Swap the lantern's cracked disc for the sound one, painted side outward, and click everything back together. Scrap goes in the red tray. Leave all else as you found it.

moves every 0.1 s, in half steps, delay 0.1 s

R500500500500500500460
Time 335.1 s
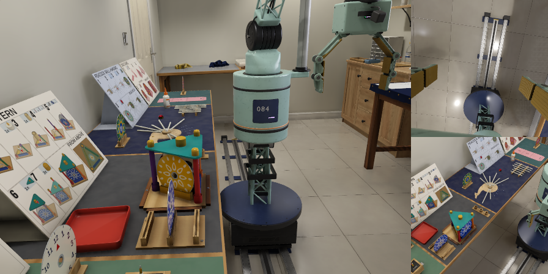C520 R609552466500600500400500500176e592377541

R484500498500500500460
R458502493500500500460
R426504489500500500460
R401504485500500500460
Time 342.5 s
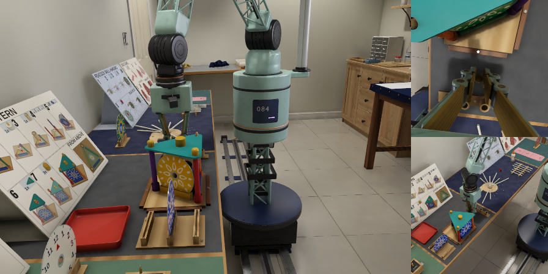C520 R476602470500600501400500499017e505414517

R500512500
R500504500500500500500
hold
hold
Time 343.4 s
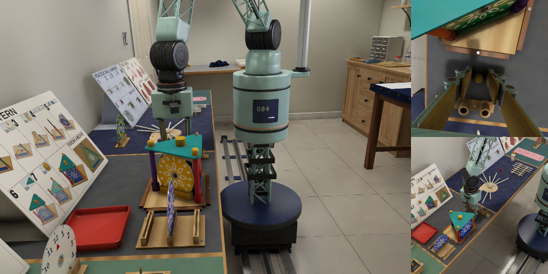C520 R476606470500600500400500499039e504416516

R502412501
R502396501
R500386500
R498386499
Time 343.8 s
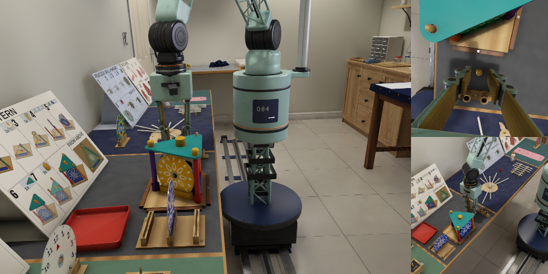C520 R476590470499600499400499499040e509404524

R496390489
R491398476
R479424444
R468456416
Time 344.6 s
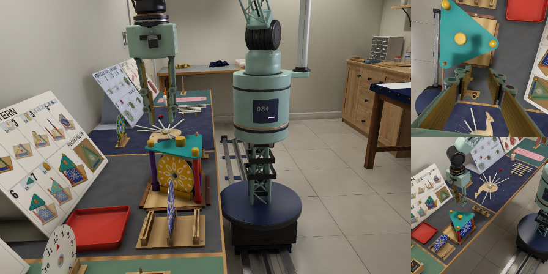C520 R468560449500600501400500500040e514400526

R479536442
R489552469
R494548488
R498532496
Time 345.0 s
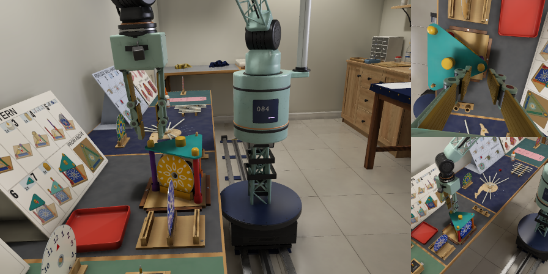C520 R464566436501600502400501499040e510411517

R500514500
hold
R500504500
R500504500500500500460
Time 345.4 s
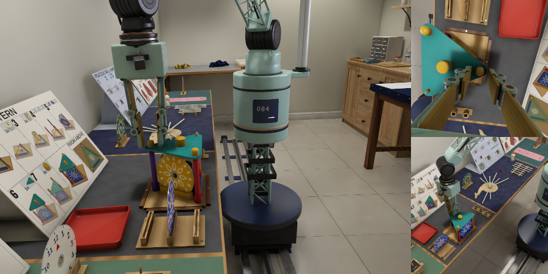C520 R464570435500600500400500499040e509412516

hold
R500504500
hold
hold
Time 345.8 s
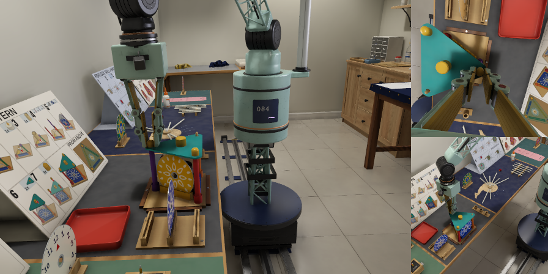C520 R464571435500600500400500499017e509413516

hold
hold
hold
R500502500497500500500
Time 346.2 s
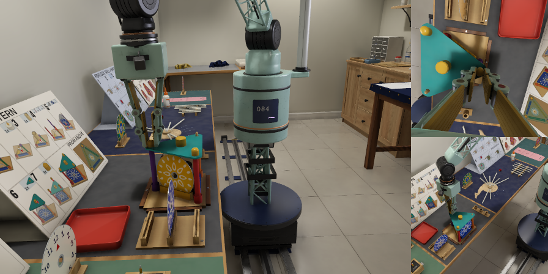C520 R464571435500600500400500499017e509412516

R500502503492500501500
R500502503486500499500
R500500503486500499500
R500498500
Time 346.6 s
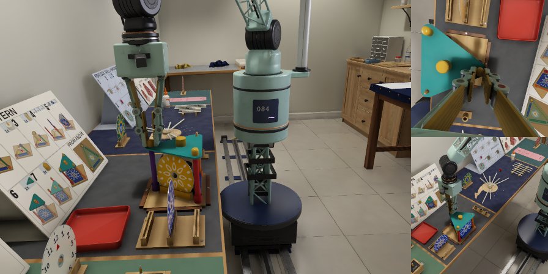C520 R464570436500600493400500500017e509410518

R501494498503500500500
R500490497513500500500
R500488497517500500500
hold
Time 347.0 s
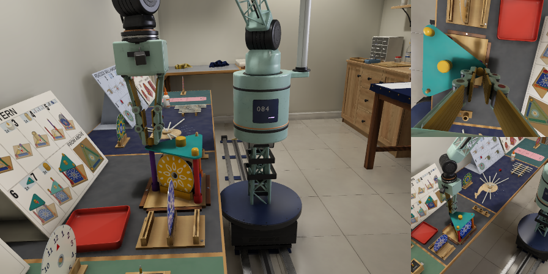C520 R464569435500600496400500500017e509409519

hold
hold
hold
R497474500
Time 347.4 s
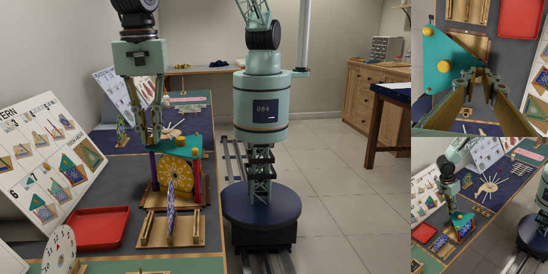C520 R464568435500600500400500499017e510411517

R490454503
R464452511
R435476516
R412500521
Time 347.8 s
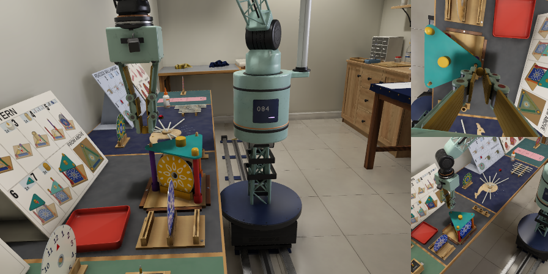C520 R459561437499600499400499499017e510408520

R409520521
R432558517
R461590508
R485612504
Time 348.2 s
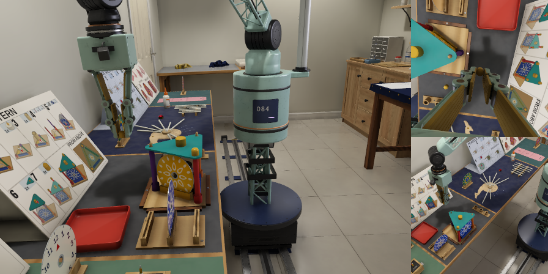C520 R443568441502600500400502499017e498415521

R496616502
R502614501
R503608500
R503592500499500502500
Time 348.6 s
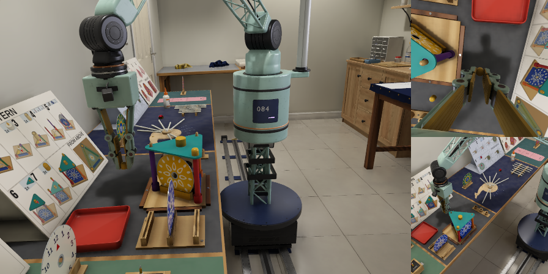C520 R442591441501600501400501500017e493427514

R500570500
R500546500
R502530501499500502523
R500514500
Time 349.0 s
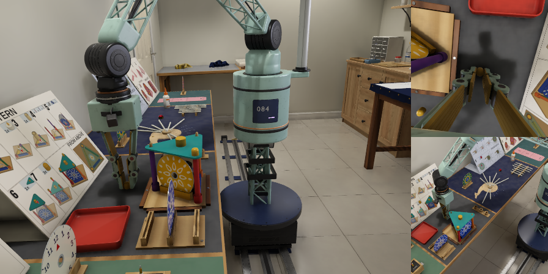C520 R442605441500600500400500500017e490437509

hold
hold
hold
hold
hold
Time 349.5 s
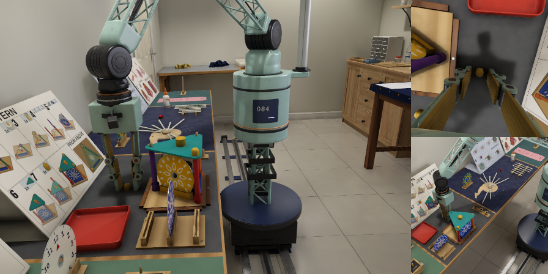C520 R442606441500600500400500500040e490437509

hold
R503478500
R503448500
R502414501
R499400502
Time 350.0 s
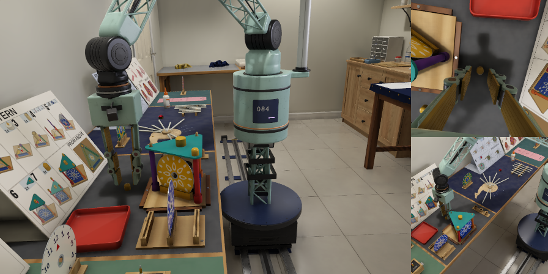C520 R442598441500600500400500500040e491434510

R500390500
R501388498
R508392496
R519398492
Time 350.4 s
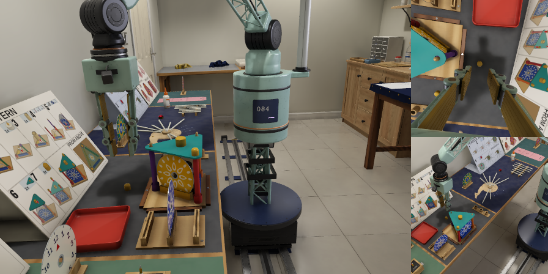C520 R442576441499600499400499500040e496420517

R544418481
R571446469
R593476457
R601494453
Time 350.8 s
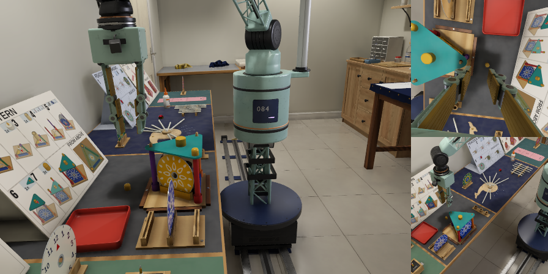C520 R453561436499600499400499500040e504411520

R602500454
R602502454
R604500456
R601502456
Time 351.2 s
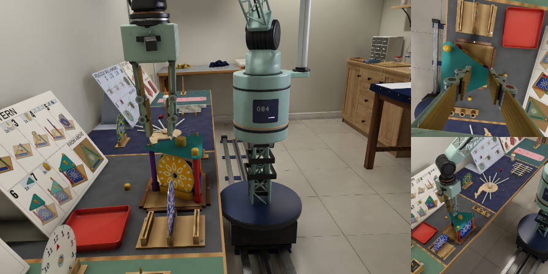C520 R475560426499600500400499500040e516409515

R590508460
R575516467
R548536479
R524548488
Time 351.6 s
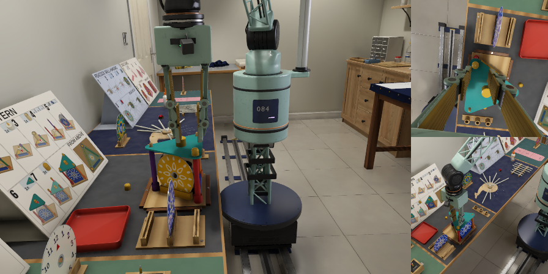C520 R493563419499600501400499500040e527410509

R504544495
R500528500
R500512503
hold
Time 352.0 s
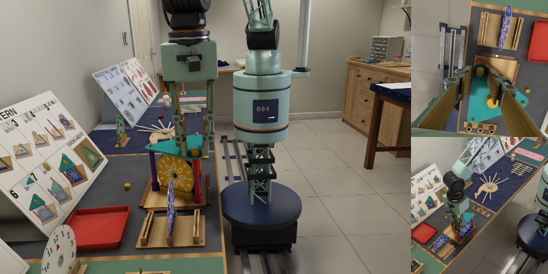C520 R494570418499600500400499500040e527414506

R500504500
R500504500500500500460
hold
hold
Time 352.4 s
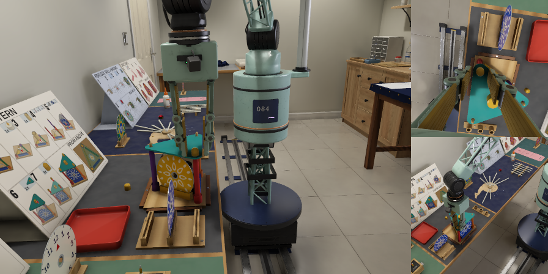C520 R494570418499600500400499499036e527414506

hold
hold
hold
hold
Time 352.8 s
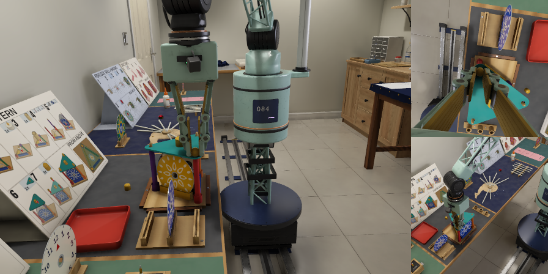C520 R494571418499600500400499499017e527414506

hold
R499502502496500499500
R499502502491500498500
R500502503487500498500
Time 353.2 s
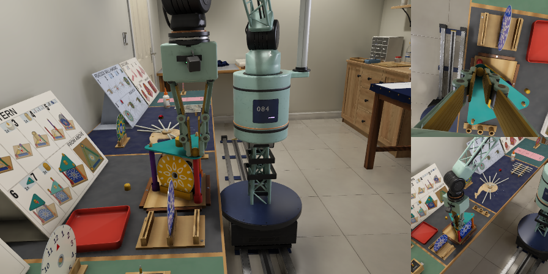C520 R494571418500600499400500499017e527414506

R500500503486500499500
R499498502
R500496500503500500500
R500492497513500500500
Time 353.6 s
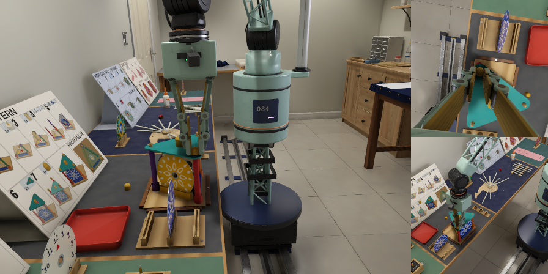C520 R494570418500600491400500499017e527410510

R501488496517500500500
R500492497512500501500
hold
hold
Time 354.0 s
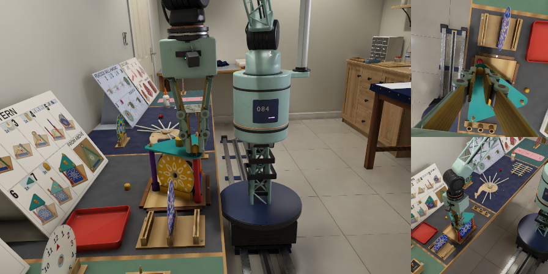C520 R494568418500600500400500499017e527413507

R500500500
R500494500
R499476502
R492458501
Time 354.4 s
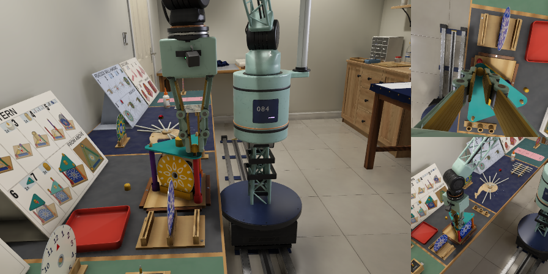C520 R494568418500600499400500499017e527413507

R468456503
R440470507
R413488509
R398496513
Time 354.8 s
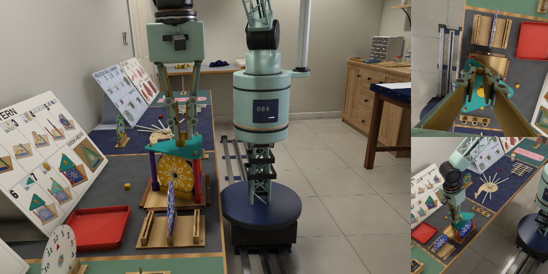C520 R485560419500600500400500499017e525410510

R390500512
R389502514
R392502514500500503500
R392504514
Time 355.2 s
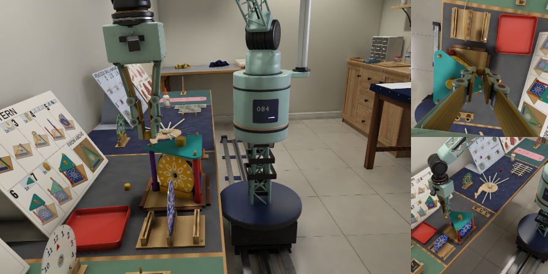C520 R463560422501600500400501499017e512415512

R403518512
R417540510
R448570506
R476596502
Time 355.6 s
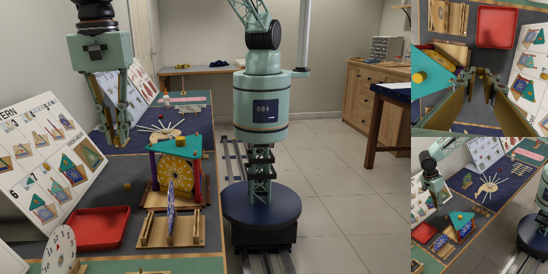C520 R443565424502600500400502499017e500424512

R496610499
R500610500
R503606500
R503602500
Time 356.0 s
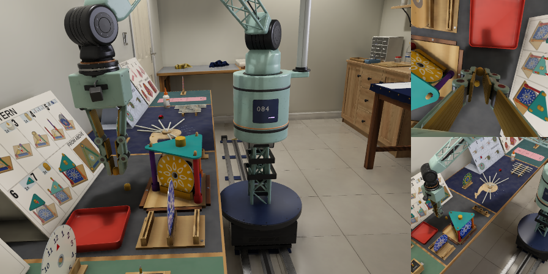C520 R441587424501600501400501499017e495436506

R503584500
R503564500
R504542501
R503528500499500502523
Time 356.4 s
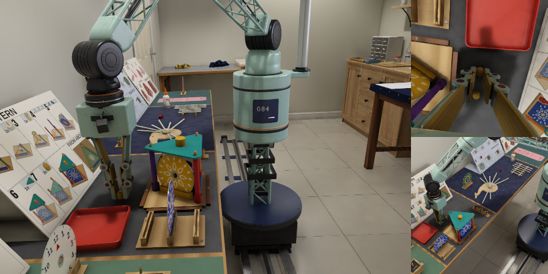C520 R442604424500600500400500499017e492446502

hold
R500504500
hold
hold
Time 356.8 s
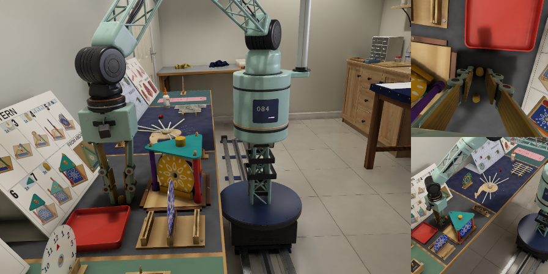C520 R442606424500600500400500499037e492447501

hold
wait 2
R501476498
R501446498
R500410500
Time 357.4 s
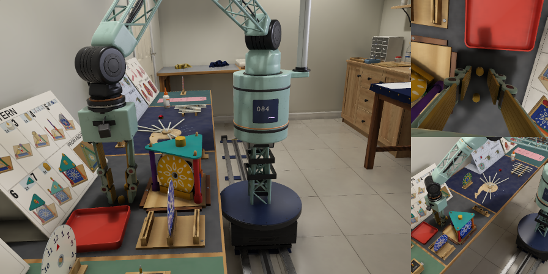C520 R442605424500600500400500499040e492446502

R500394500
R500386500
R503384502
R512390504
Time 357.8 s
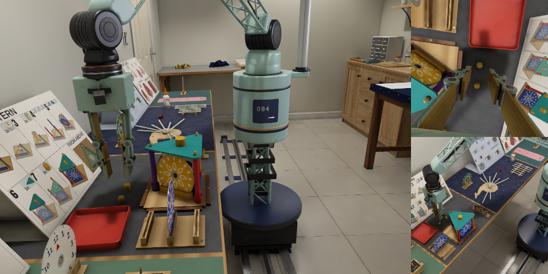C520 R442584424499600499400499499040e496433507

R529398504501500498510
R560426510
R588458519
R608484524
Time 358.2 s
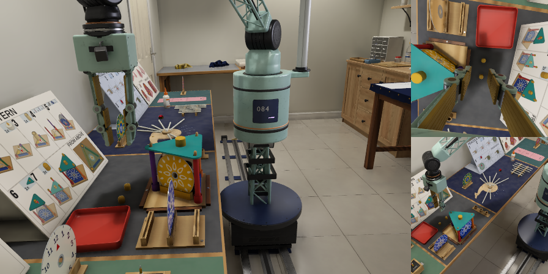C520 R448563425499600498400499500041e503419514

R612494524
R610498523
R603504523
R581520519
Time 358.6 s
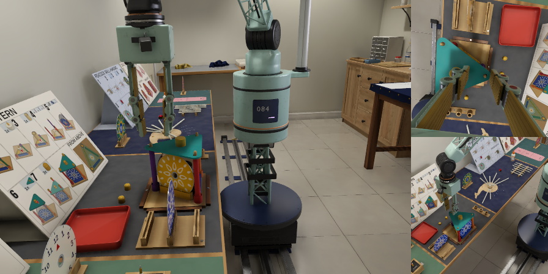C520 R471561430498600498400498500050e516407517

R556536512
R526542505
R507534500
R499520502
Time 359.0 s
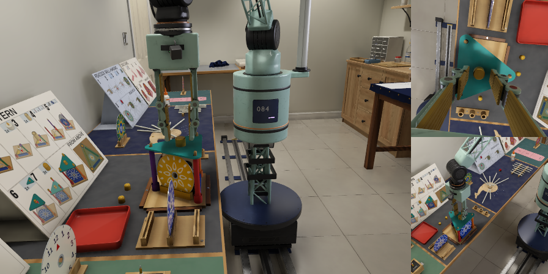C520 R484567433499600499400499499050e522405516

hold
hold
R500498500500500500460
R500500500500500500460
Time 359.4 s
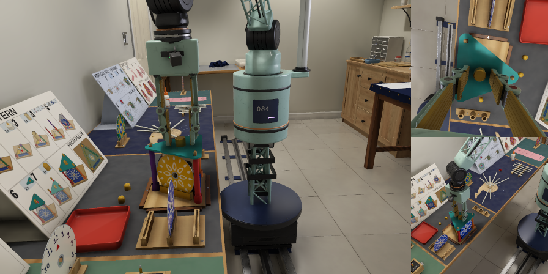C520 R484569433500600500400500499050e521407515

R500500500500500500460
R500500500500500500460
hold
hold
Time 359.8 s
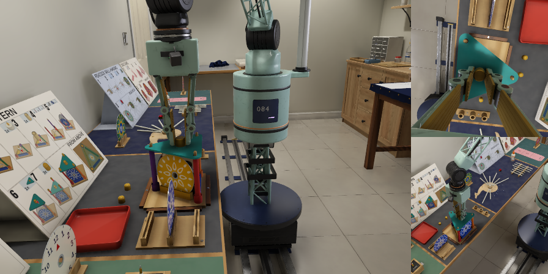C520 R484569433500600500400500499027e521407515

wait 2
R500488500
R500474500
R495458504
R487454510
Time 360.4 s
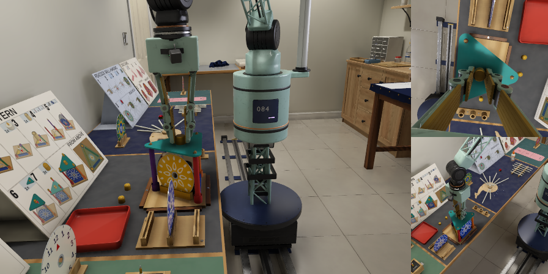C520 R484567433500600500400500499026e522406516

R467464530
R446480552501500498500
R428494566
R422500574
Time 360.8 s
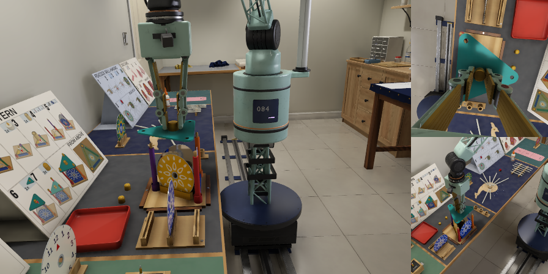C520 R477559439499600500400499499026e519401522

R419498577
R418500579
R418500576
R419504574
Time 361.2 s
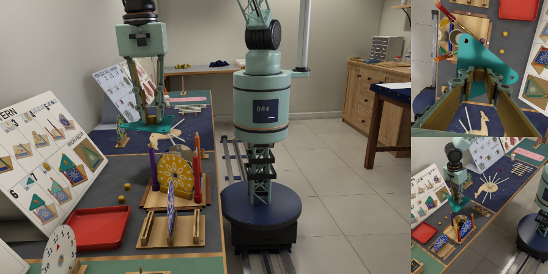C520 R460559455501600499400501499026e509398531

R423514572
R429530567
R449560547
R470588527
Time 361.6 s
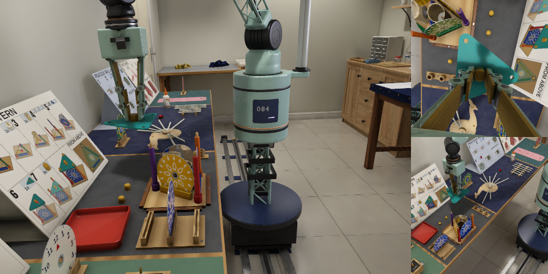C520 R444562470501600499400501499026e499398538

R487608510
R498612503
R504606498
R504600498
